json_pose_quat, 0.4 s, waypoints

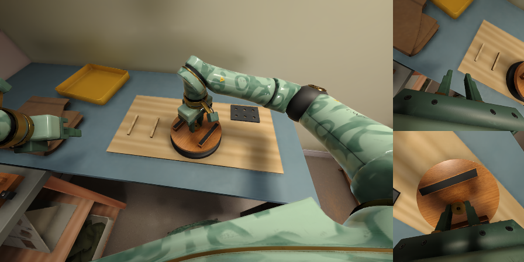R 469 -87 78, 0 0 -100, -55 84 0, 30. L 451 273 175, 49 -4 -87, -9 -100 0, 29. Camera 161 -16 501, 55 -13 -82, -23 -97 0
{"right": {"position": [0.469, -0.087, 0.078], "rotation": [0.000, -0.285, 0.959, 0.001], "gripper": 0.030}, "left": {"position": [0.451, 0.273, 0.175], "rotation": [0.012, 0.967, -0.041, 0.253], "gripper": 0.029}}

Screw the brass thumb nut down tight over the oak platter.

{"right": {"position": [0.469, -0.088, 0.079], "rotation": [0.000, -0.289, 0.957, 0.000], "gripper": 0.041}, "left": {"position": [0.451, 0.272, 0.175]}}
